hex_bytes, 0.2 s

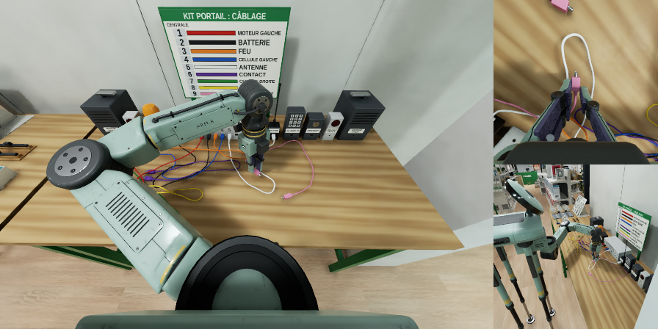R 25 446 361, 3 100 -3, -75 0 -67, 14. Base. Head 0 50. Camera 504, 0 77 64, 100 0 0

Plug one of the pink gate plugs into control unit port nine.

7C37AD76781D80752DFFA800800800800800
